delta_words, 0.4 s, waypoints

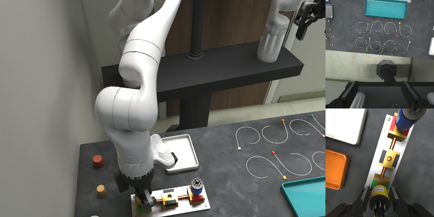R -67 619 312, 0 100 0, 45 0 -89, 43. L 415 371 657, 0 100 0, -97 0 -25, 85. Camera 691, -2 71 71, 100 2 0

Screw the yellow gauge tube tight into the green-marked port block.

R left 1 up 1 ccw 17 L right 0
